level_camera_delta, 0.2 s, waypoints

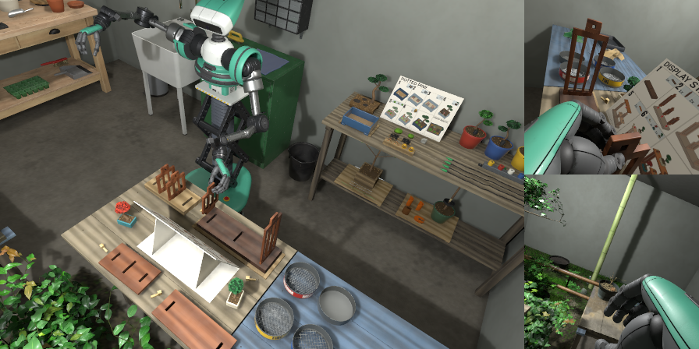R -743 753 1531, -2 85 -52, -60 -43 -67, 29, tips 15 25 124, 21 69 125, 4 69 126, -12 70 122, -28 71 110. L -128 1085 1018, -48 58 -66, -81 0 59, 4, tips 16 -40 125, 21 -59 123, 4 -59 126, -12 -69 122, -28 -72 109. Base. Camera 2112, 6 69 72, 100 -9 0

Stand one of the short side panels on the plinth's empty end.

R500500500500500500501t500500500i500501500m500500500r500501500l500500500 L507520480500500500496t501476490i499511495m501510496l500500500 B500500500
